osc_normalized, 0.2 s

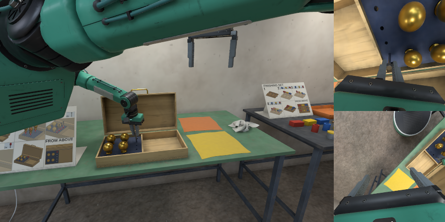R 406 -435 477, 0 0 -100, 0 100 0, 110. L 539 5 94, 21 6 -98, -27 96 1, 16. Base. Camera -116 -583 494, 82 48 -30, 50 -87 -2

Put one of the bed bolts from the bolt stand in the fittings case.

[0.000, 0.000, 0.000, 0.000, 0.000, 0.000, -1.00, 0.000, 0.001, -0.013, 0.000, 0.000, 0.000, 0.82, 0.000, 0.000, 0.000]
